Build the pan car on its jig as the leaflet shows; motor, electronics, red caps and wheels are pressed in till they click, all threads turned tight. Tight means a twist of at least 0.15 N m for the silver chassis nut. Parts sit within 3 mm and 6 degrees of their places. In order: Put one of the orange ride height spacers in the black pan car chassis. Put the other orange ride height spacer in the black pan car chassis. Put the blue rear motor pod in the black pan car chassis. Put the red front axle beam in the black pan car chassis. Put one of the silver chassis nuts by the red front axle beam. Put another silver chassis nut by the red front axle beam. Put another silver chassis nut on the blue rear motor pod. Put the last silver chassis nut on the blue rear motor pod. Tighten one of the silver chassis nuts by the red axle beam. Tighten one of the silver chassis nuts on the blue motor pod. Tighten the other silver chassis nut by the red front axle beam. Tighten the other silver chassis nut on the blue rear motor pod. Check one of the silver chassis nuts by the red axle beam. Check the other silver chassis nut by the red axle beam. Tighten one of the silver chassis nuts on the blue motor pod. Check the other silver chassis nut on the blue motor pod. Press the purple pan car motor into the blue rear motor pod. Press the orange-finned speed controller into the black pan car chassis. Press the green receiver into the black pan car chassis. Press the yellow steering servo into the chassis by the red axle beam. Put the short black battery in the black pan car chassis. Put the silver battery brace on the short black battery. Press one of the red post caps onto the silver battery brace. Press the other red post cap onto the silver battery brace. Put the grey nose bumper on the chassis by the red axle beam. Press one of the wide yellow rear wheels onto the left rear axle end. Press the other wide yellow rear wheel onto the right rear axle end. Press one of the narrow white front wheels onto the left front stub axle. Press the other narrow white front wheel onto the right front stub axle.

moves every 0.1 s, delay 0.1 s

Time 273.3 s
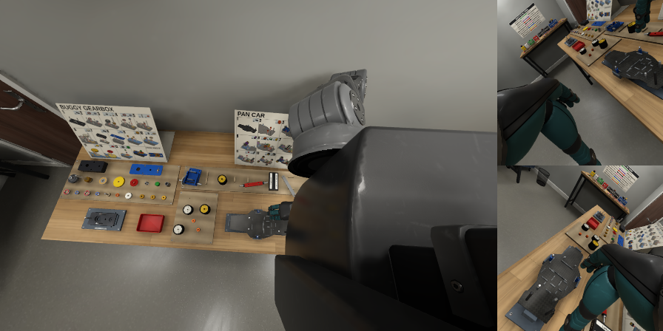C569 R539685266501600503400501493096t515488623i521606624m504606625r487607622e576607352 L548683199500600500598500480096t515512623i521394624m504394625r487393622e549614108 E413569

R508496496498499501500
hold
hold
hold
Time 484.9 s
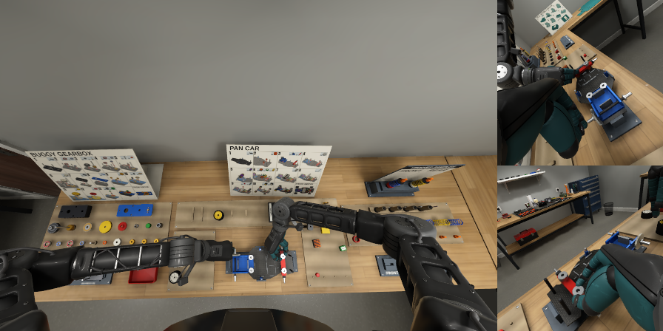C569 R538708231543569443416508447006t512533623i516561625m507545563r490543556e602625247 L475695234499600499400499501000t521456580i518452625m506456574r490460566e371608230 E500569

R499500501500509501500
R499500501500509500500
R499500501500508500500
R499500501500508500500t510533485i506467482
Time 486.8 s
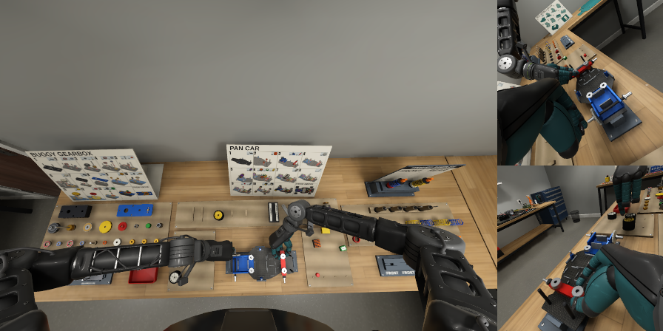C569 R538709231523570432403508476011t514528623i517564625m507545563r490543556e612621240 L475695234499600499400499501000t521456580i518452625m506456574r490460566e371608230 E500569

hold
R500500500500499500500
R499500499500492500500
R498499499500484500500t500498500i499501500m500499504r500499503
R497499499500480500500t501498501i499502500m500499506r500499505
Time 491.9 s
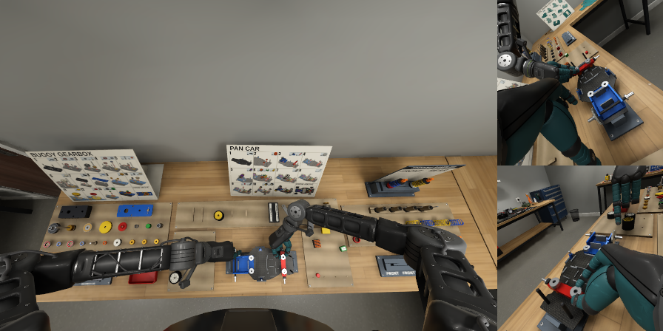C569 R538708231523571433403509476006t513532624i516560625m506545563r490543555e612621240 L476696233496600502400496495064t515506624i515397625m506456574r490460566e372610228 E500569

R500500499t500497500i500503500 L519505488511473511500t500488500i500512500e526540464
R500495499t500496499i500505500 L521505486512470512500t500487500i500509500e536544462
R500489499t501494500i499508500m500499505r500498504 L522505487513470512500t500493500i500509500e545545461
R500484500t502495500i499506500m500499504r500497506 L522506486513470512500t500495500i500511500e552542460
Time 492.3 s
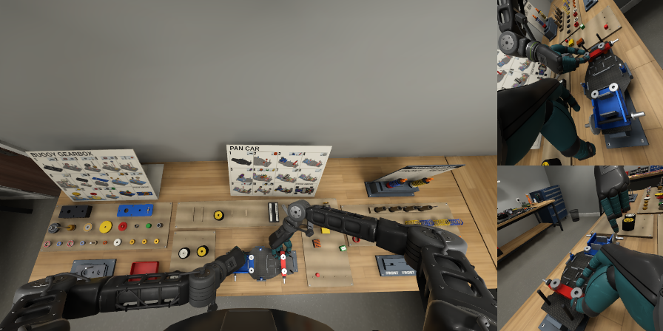C569 R539709230523571433403509476013t513527624i516564625m506545563r490543556e613623239 L485700227478597512411486457038t515488625i515414626m506456574r490460566e382628213 E500569

R502483501501500501500t501498501m500500506r500498508 L522506486513470513500t500497500e559537461
R505486506506502502500m500501505 L522506487513470513500e564531464
R510491512512504503500t501501500r500500504 L522506487513470513500t500497500e567524468
R516493518519506504500m500500502 L522506487513470513500t500497499i500506499e570517472
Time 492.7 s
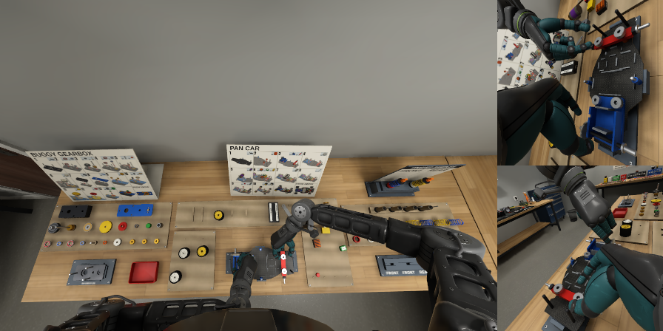C569 R539701232521575437403509478018t514524624i515570625m506544570r490540564e617617239 L492700223456588515441484421030t515484625i515423626m506456574r490460566e405641198 E500569

R520493522524507505500m500500502 L522506488513470512500t501487498i501515497m500500497r500500498e571509471
R522492524527508506500m500500502r500500501 L521506489512472512500t500500501i500499500m500500501r499500500e569503475
R521491524528508506500m500500502 L519506489510474512500t500503501m500500501r500500501
R520492523527508506500 L515506493506479510500r500500501
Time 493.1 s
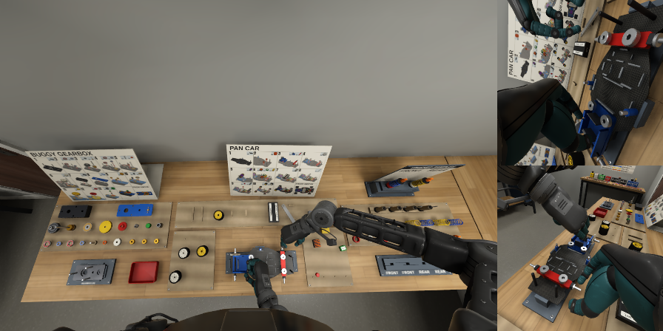C569 R547698243511593466401508491018t515525624i515570625m506544572r490540566e629606231 L500702218436576507481494402021t515479624i516429625m506456574r490460565e433646186 E500569

R518494521524507506500m500500501 L510506495502485507500
R513496516519505504500m500500501 L504504497500492504500
R509497511513503503500
R504498506507502502500
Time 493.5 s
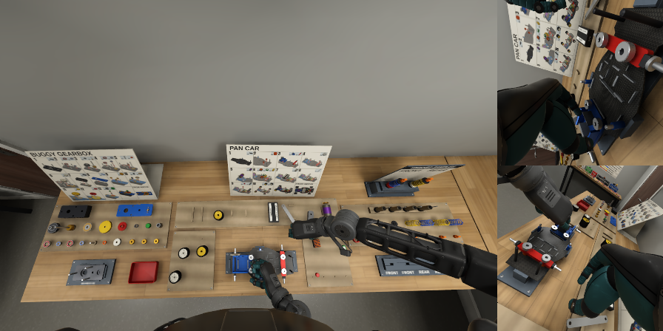C569 R554696252503600497400503501017t515525624i515570625m507544574r490540566e637594222 L503704215429570497500497400027t515482625i515424625m506456574r490460566e450644184 E500569

hold
hold
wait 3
L500500501
hold
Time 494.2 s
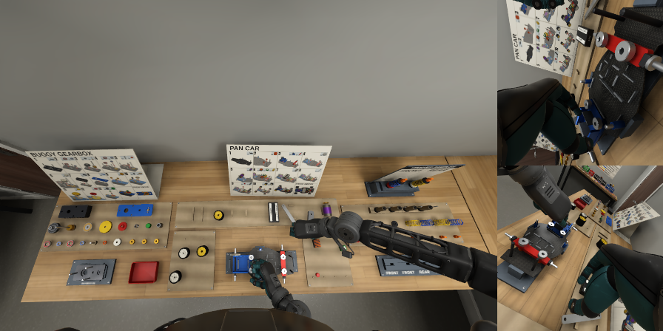C569 R555696253502600501400502502017t515525624i515570625m507544574r490540566e638593220 L503704215429570498500496400027t515482625i515424625m506456574r490460566e451644184 E500569

hold
hold
L499507500t500494500i500505500
L499514499500501500500
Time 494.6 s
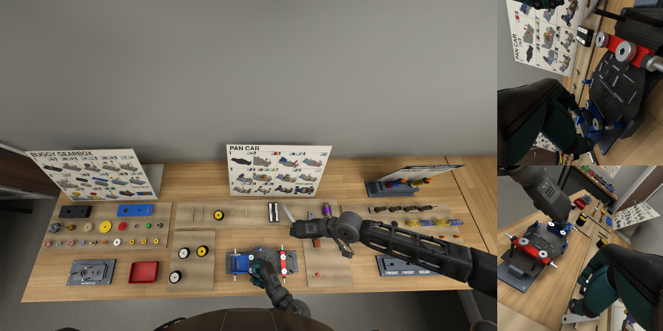C569 R555696253502600501400502502017t515525624i515570625m507544574r490540566e638593220 L503704216429570498500496400027t515482625i515424625m506456574r490460566e451644184 E500569

L499516499t500494500i500505500
L499513499t500498500i500502500
L499508500t501487497i501513497m500500499r500500499
L500503500t500499500i500503500m500500501r499500500
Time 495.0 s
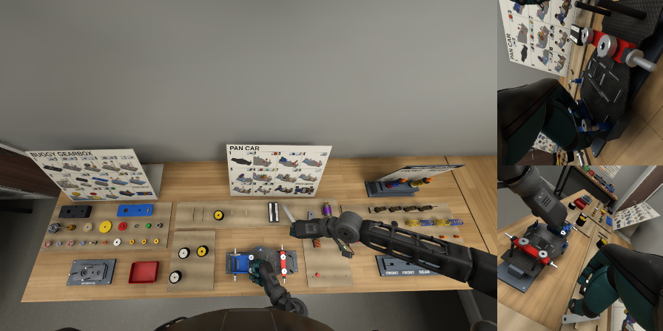C569 R555696253502600501400502502017t515525624i515570625m507544574r490540566e638593220 L502710215429570498499496400018t515476625i515429625m506456574r490460566e451644184 E500569

Lt500488497i501512497m500500499r500500499
Lt499505501i499496501m500500501r500500501
Lt499503501i499498501
Lt501490497i501509497m500500499r500500499
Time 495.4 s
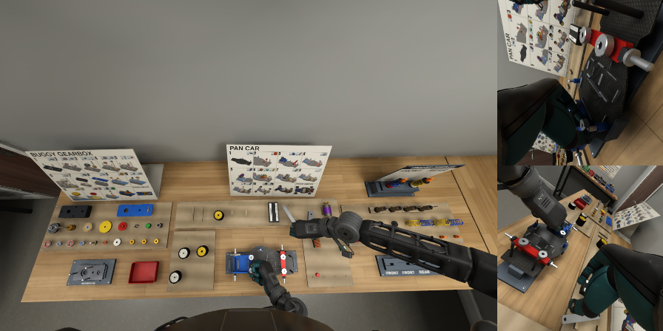C569 R555696253502600501400502502017t515525624i515570625m507544574r490540566e638593220 L502710215429570498499496400010t515471624i516435625m506457574r490460566e452644184 E500569

L501500500500501500500t503472490i504526490m500500497r500500497
Lt504463483i506534483m500500497
Lt504466484i506532484m500500497r500500497
R501500500 Lt504466484m500500497r500500497
Lm500500497
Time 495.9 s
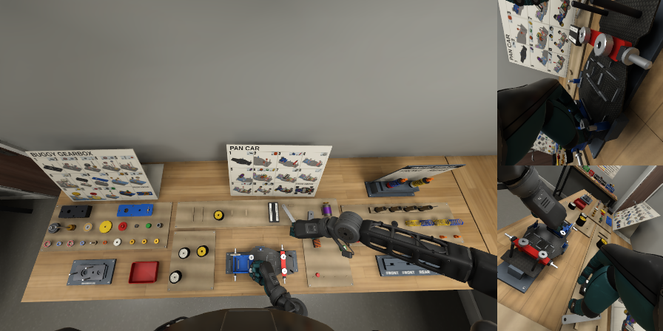C569 R555696253502600501400502502017t515525624i515570625m507544574r490540566e638593220 L503710215429570499498496400005t515468623i516439624m506456571r490460563e452644184 E500569

L501500500500503499500m500500497r500500497
L501500500499506500500m500500497
L501500500499508500500m500500497r500499497
L501500499500508500500
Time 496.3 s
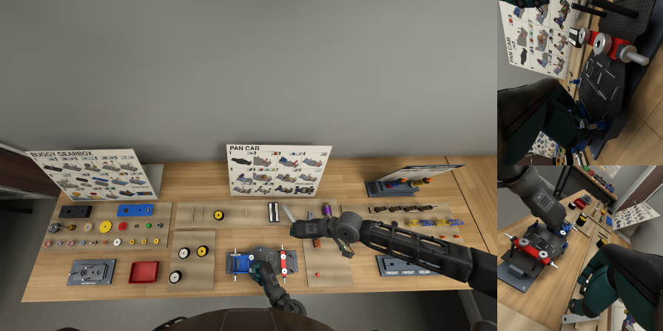C569 R555696253502600501400502502017t515525624i515570625m507544574r490540566e638592220 L503710215429570501495497400005t515468623i516439624m506456568r490460560e450644184 E500569

L500500499500508500500m500500497r500499498
L500500499500508500500e491500497
L501500500500508500500
L501501499500508500500m500499499r500499499e491499494
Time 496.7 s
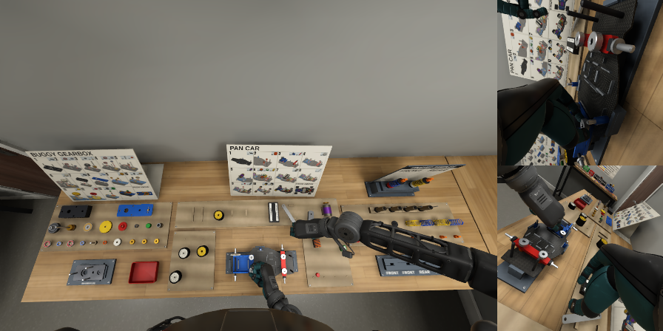C569 R555696253502600501400502502017t515525624i515570625m507544574r490540566e638592220 L503710215429570510483496402005t515468623i516439624m507456564r490458557e447645184 E500569

L500500500500508500500
L500500499500508499500
L500500499500508500500
L500501499500508500500
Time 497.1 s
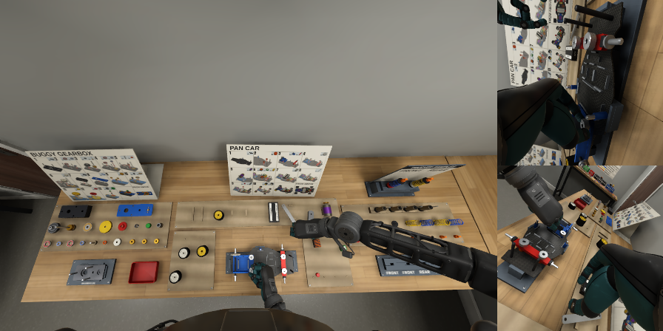C569 R555696253502600501400502502017t515525624i515570625m507544574r490540566e638592220 L503710215431570518471496404005t515468623i516439624m507455563r490457556e443645183 E500569

L501500499500508500500
L500500499500509500500
L500500500500508500500
L500500500500508500500
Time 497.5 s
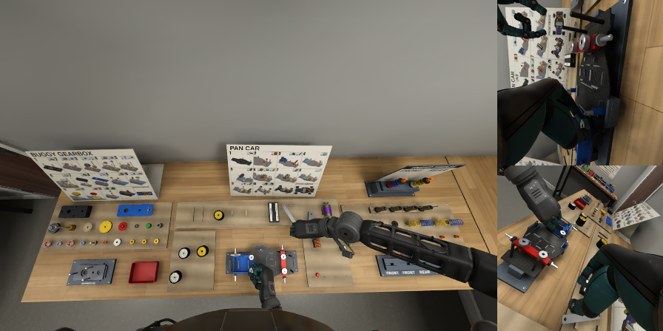C569 R555696253502600501400502502017t515525624i515570625m507544574r490540566e638592220 L503710215434570526460496408005t516468623i516439624m507455563r490457556e439645184 E500569

L500501500500508500500
L501501500500508500500
L501500500
hold
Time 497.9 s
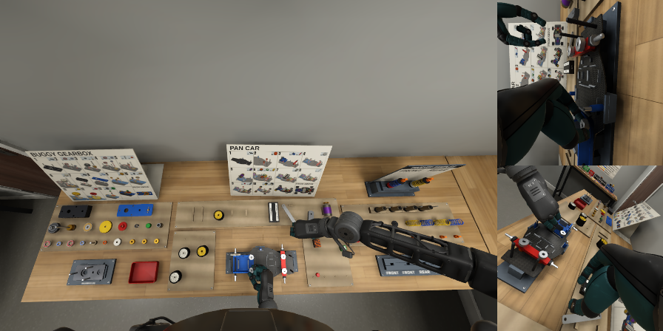C569 R555696253502600501400502502017t515525624i515570625m507544574r490540566e638592220 L503710215437570533450496413005t515468623i516439624m507455563r490457556e435645185 E500569

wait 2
Lt502482494i502517494
Lt499500500i500501500
Lt500502500i500498500
Lt500503500i501496500
hold
